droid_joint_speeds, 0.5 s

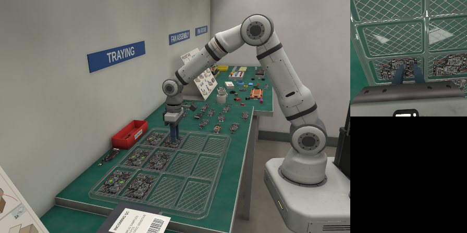R joints 21 23 107 0 50 -4, 528 -176 918, 0 0 -100, 29 96 0, 25. Torso joints 430. Base. Camera 490 873 1410, 3 -93 -35, -100 -2 -3

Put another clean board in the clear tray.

[0.45, -0.03, 0.00, 0.00, 0.04, -0.41, 0.77, 0.000, 0.000, 0.000, 0.000]
